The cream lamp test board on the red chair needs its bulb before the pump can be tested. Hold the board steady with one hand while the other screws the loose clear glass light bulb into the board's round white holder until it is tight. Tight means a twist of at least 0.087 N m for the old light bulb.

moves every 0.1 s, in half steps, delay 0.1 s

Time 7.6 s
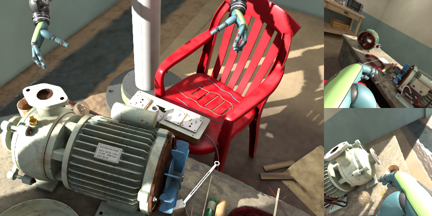C547 R402695504572550452434528430096t515488623i521606624m504606625r487607622l472604602e397660628 L564679512431544443438504578096t515512623i521394624m504394625r487393622l472396602e577655644

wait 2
Ri501500500r500489501l500498501
Ri502500500m501500500r500458494l502476507
Ri502500500m502500500r502437467l506446496
Rm502500500r503450448l507439468
Rl505462455
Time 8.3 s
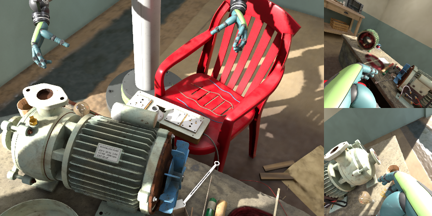C547 R402695504572550452434528430096t515488623i523605624m505606625r488550602l476562605e397660628 L564679512431544443438504578096t515512623i521394624m504394625r487393622l472396602e577655644

Rl501489465
Rl500500486
Ri500498501r500501495l500501494 Lr500501500
R502504504500496504500t500506501i500492501m500494500 L490504499500502496500t500494501i500506501m500506500r500506500l500504502
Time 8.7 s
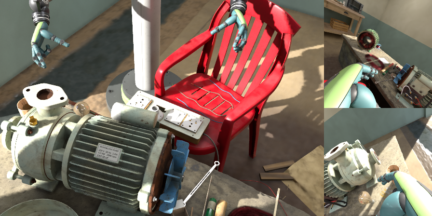C547 R402695504572550452434528430096t515488623i523605624m506606625r490540569l478538562e397660628 L564679512431544443438504578096t515512623i521394624m504394625r487393622l472396602e577655644

R503512508499492512500t500511501m500488500 L472508497501506490500t500489501i500511501m500512500r500512500l500509504
R507518507500488520500t500508501 L451518495502510482500t500488501i500512501m500512500r500512500
R512522503501482526500t500506500i501496500m500495500 L439530494501514476500t500487500i500512500m500512500r500512500
R519522494501478530500t500504501i500497500 L435544495501516474500t500488500i500511500m500512500r500512500l501506503
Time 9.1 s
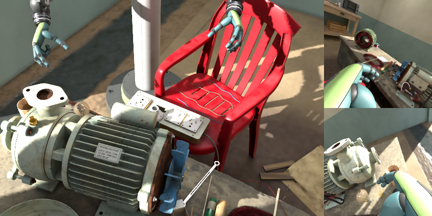C547 R403698505569558457437521425084t515497624i523597625m506595625r490540566l478539560e395659628 L556682511433551447443509582079t515500624i521407626m504406625r488406622l472404606e573657641

R524520483501478530500t500510501i500495501m500496500r500500498l501501498 L435554495501516474500t500488500i500511500m500512500r500512500l501510503
R527516473499480530500t499500500i500499500m500499500r500500499l500501500 L441562492503516474500t500488500i500511500m500512500r500512500l500515502
R530514465499478532500t500498499 L443570492503516472500t500489500i500511500m500512500r500512500l500514501
R534514458501478532500r500500501l500500501 L449574493501514472500t500491500i500505500m500505500r500505500l500510500
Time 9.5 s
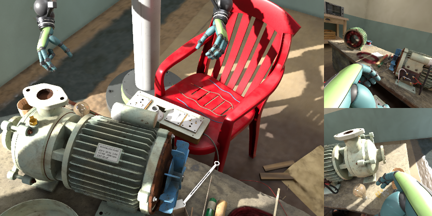C547 R409704500559575470449505414077t515501625i524593626m506593625r490540565l478540560e394658621 L542698510440567457458519589045t515483624i521423626m504423625r488423622l472420609e568660636

R533512452501480530500 L453576493501514474500t500498500i500505500m500505500r500504500
R535510448499480530500t500499500 L459580492503516474500t500498500r500502500l500503500
R537510448499478530500 L463580494503516476500t500498499i500504499
R539510446501478530500 L463584496501514474500t500490498i500507499m500503499
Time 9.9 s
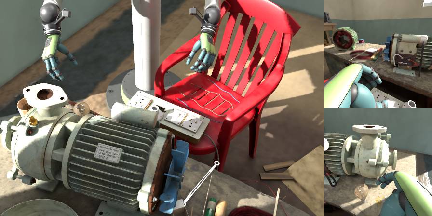C547 R417707490544587478464495407080t515499624i524594626m506594625r490540566l479539560e397657607 L532716508450579465473524593036t515479624i521428625m504428625r488427622l473425609e564662628

R535512446501480530500 L467582493501514474500t500499500i500501500m500501500
R533514446499480532500 L471582495503516474500i500498501m500499500
R531516450499478530500 L475580495503516474500
R525516455499478530500 L477578496501516472500i500498500m500499500
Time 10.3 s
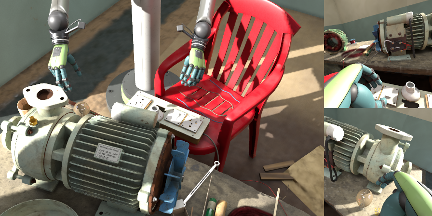C547 R423710480528594483479489403080t515499624i524594626m506594625r490540566l479539560e402654593 L527732507461588471487526596033t515477624i521429626m504428625r488427622l472425609e560663619

R524520459499480530500 L481576496501516472500
R521522470501482528500 L487564495501514474500
R512520479501484526500 L490550497502512478500
R507518487500486520500 L492542499503508486500
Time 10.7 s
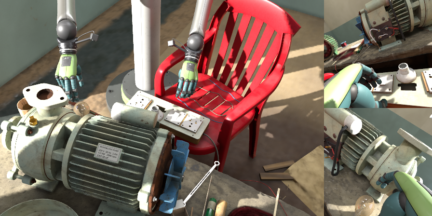C547 R427714472509599486497486401080t515499624i524594626m506594625r490540566l479539560e407651583 L524747506477594476503526597035t515478624i521428625m504428625r488427622l472426609e554663609

R505516493499490514500 L498536498501504492500
R502510498499494508500 L500522500
L498508500
hold
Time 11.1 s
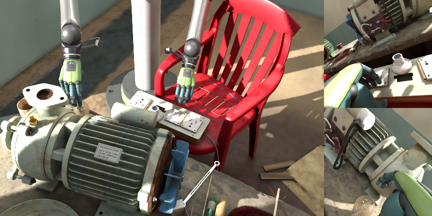C547 R427717471501599486505486401080t515499624i524594626m506594625r490540566l479539560e408650581 L523754507481596477507524597035t515478624i521428625m504428625r488427622l472426609e552662605

hold
R500504500t500501500 L500502500
R500526496t500503500i500499500m500499500 L500512498
R497550492t500508501i500497500m500496500r500500498l500500498 L501522494
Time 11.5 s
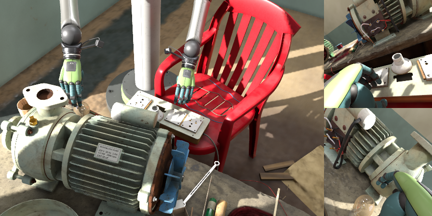C547 R427718471501599486505486401079t515500624i524594626m506594625r490540566l479539560e409649580 L523754506481596477507525597035t515478624i521428625m504428625r488427622l472426609e552662603

R497566490t500502500i500499500m500499500r499500500l500499500 L501528494
R499568492t500501500i500498500m500498500r500500501 L502528496
R499554492t500501500r500500501 L502524498
R499536494t500507500i500497500m500496500r500500498l501501498 L502518498
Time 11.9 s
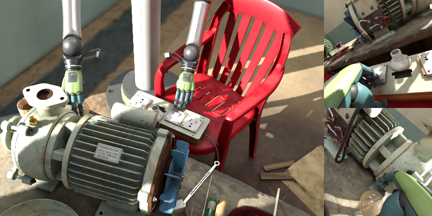C547 R427733469501599486505486401072t515504625i524591625m506591625r490540566l478538560e417644571 L523761505481595477507525597035t515478624i521428625m504428625r488427622l472426609e550659594

R498518498t500502500i500496500r500500499l500501500 L502516500
Rt500502500i500498500 L504518504
Rt500499500i500499500r500500501l500500501 L505516508
Rt500499500i500499500r500500501 Li500496501m499499502
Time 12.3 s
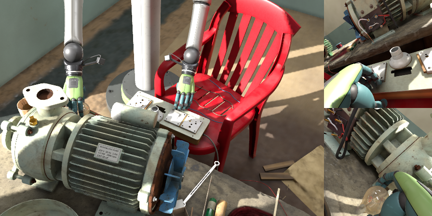C547 R427735469501599486505486401066t515507625i523588625m506588625r490540565l478539560e419642567 L524762504481595475508527596033t515478624i521431625m505429624r488428621l472426609e548658590

Rt500503500i500495500m500495500
Li500496501m499499503
Rt500504500i500495500m500495500 Li500495501
Rt500504500i500495500m500495500
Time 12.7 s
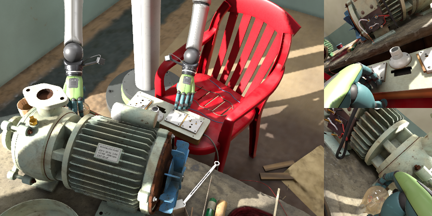C547 R427735469501599486505486401059t515510625i523583625m506583625r490540566l478539560e419642567 L524762504481595475508527596034t515478624i521430625m505428624r488427621l472426609e548658590

Ri500495500m500495500 Li501495500
Rt500499500i500501500m500495500 Li501494500m499500503
Rt500503500i500499500m500499500
Rt500508499i500497499m500498499r500500498l500500498 Lm498500503
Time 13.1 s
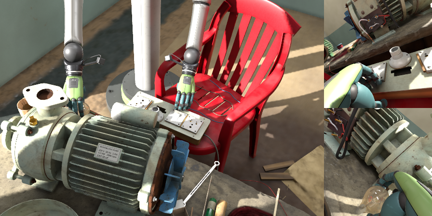C547 R427735469501599486505486401057t515509625i524582626m506580626r490540566l478539560e419642567 L524762504481595475507527596034t515478624i521429625m504428624r488427622l472426609e548658590

Rt501514499i500494500m500496499r500500497l501500497 Lm498500503
Rt501512499r500500497 Li501494501
Rt501512499i499493500m500493499r500500497l501501497 Lm499500503
Rr500500497
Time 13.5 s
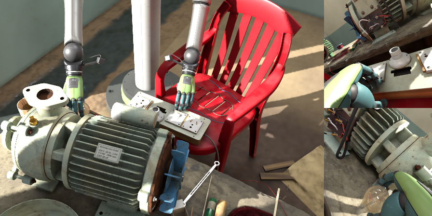C547 R427735469501599486505486401054t515511624i524581626m506580625r490540562l479540556e419642567 L524762504481595474507527596034t515478624i521429625m504428625r488427622l472426609e548658590

Rr500500497l500500498 Lm499500503
Rr500500497l500500498 Li500494501
Lm499500503
R500492498r500501497l500501498
R500476498500494500500 L499512510
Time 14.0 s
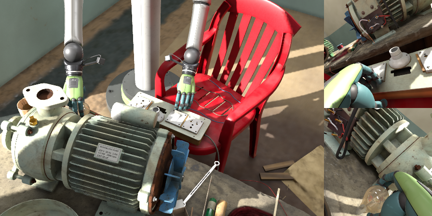C547 R427734469501599486505486401054t515511624i524581626m506580625r490540558l479540553e419642568 L524761504481595474507528596035t515478624i521428625m503427625r488427622l472426609e548658590

R502462500500484500500 Lm500500503
R508454501500472500500t500512499r499501499l500501498 Li501495501
R523454506500466500500 L497512510
R543456512500462500500 Lm500501502
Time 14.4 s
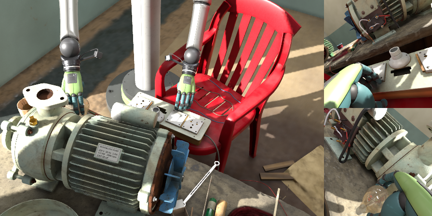C547 R428726469503599486520486403054t515511624i524581626m506580625r490541557l478541551e408644573 L524761504481595475507527596036t515478624i521427626m504427626r488427622l472426609e548658591

R566464517502464500500r500502499 Li500496501
R584470519502466500500
R597478522500468500500 Lm500502501
R601484524500472498500 Li500497500
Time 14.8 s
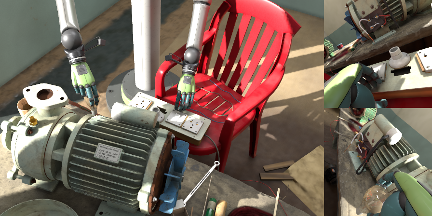C547 R447718474506599488547486413054t515511624i524581626m506580625r490543556l478542551e406644574 L524761504481595475507527596036t515478624i521427626m504427627r488427622l472426609e548658591

R601488524500476498500
R603492523500478500500 Lm500503500
R605496525502478500500e535500488 Li500498500
R605498523500478500500
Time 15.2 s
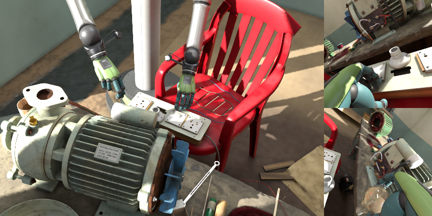C547 R469716480508599489562486423054t515511624i524581626m506580625r490543556l478542551e413645573 L524761504481595475507527596036t515478624i521427626m504427626r488427622l472426609e548658591

R603502523500476500500
R603506523502474498500 Li500498500m501503500
R595510520500478498500
R578516518500488500500 Li500499500m501504500
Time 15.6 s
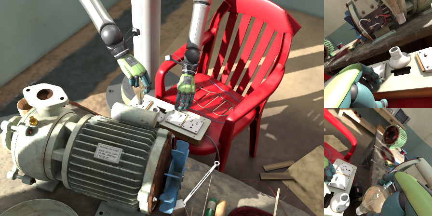C547 R489717484511599491574486434054t515511624i524581626m506580625r490543556l478542551e425645570 L524761504481595475507527596036t515478624i521427626m504427626r488427622l472426609e548658591

R556522514500494500500 Lm500504500
R533526507500498500500
R510522501 Lm500504500
R504510500 Li500499500
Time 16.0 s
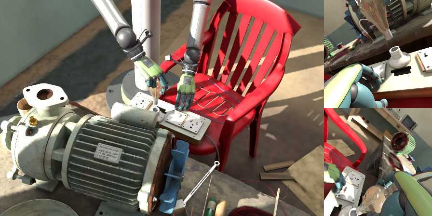C547 R500722487511599491576486437054t515511624i524581626m506580625r490543556l478542551e433644569 L524761504481595475507527596035t515478624i521428625m504427625r488427622l472426609e548658591

Lm500504500
hold
Lm500505500
Re493496495
Re489492489
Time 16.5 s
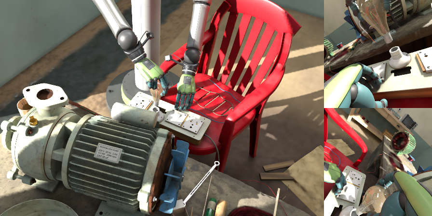C547 R500723487511599491576486437054t515511624i524581626m506580625r490543556l478542551e433643569 L524761504481595475507527596035t515478624i521428625m504428625r488427622l472426609e548658591

Re486488485
Re488486485
Re488486485
R498508500500500498500e493488487
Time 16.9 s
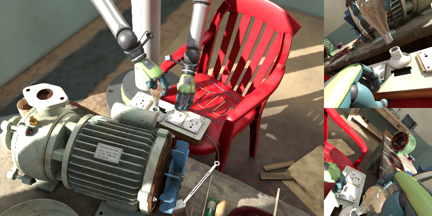C547 R500722487511599491576486437054t515511624i524581626m506580625r490543556l478542551e431641566 L524761504481595475507527596034t515478624i521429625m504428625r488427622l472426609e548658591

R490520501499500494500e502498498
R488530501501500494500e517504506 Li500497501
R494532503e531502505 Lm500504501
R502526500e536498500
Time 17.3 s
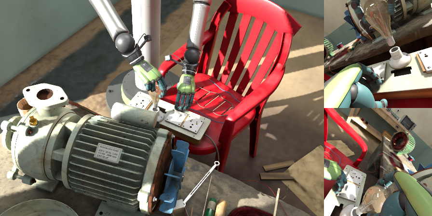C547 R498728488514599492576484437054t515511624i524581626m506580625r490543556l478542551e434640566 L524761504481595475507527596034t515478624i521429625m504429625r488427622l472426609e548658591

R502522498e536494498
R500518498e538492498 Lm500503501
R500518498e542488496 Li501495501
R498518500498506500500e526494499
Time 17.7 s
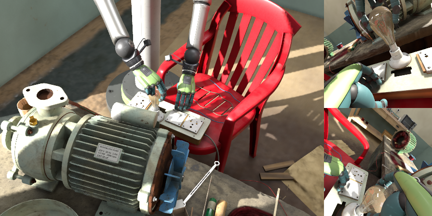C547 R498732488514599492576484437054t515511624i524581626m506580625r490543556l478542551e442639565 L524761504481595475507527596034t515478624i521430625m504429625r488427622l472426609e548658591

R500508498498514500500e488506503
R498504500500520502500e466506500
R498504502500522502500e465496490 Li500495500m499503500
R500504502500518500500e478488484
